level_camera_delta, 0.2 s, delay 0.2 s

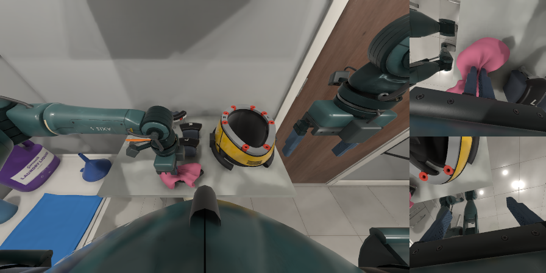R 252 254 193, 0 100 0, 100 0 0, 110. L -103 412 232, 1 100 0, 0 0 100, 6. Base. Head 0 47. Camera 479, 0 73 68, 100 0 0

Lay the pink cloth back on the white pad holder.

R500500500 L498476500499500501499 B500500500
